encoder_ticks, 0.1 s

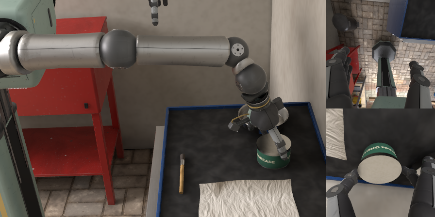R joints 99 16 -127 31 -56 35 7, 799 -287 58, 28 13 -95, -37 93 2, 89, tips 0 -56 145, 23 92 138, 0 51 147, -23 92 138. L joints 147 21 -120 104 -73 49 -104, 474 109 297, 0 0 -100, 0 -100 0, 126, tips 0 76 145, 23 -74 147, 0 -74 147, -23 -74 147. Torso joints 786. Camera 638 -1482 953, -9 84 -54, 100 6 -8
3171,2228,598,2402,1408,2446,2129,89,0,-56,145,23,92,138,0,51,147,-23,92,138,3722,2287,686,3229,1220,2609,867,126,0,76,145,23,-74,147,0,-74,147,-23,-74,147,786

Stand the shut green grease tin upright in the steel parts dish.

3179,2229,598,2405,1402,2448,2128,74,0,-44,145,23,89,140,0,32,146,-23,89,140,3723,2288,687,3231,1220,2609,868,126,0,76,145,23,-74,147,0,-74,147,-23,-74,147,786
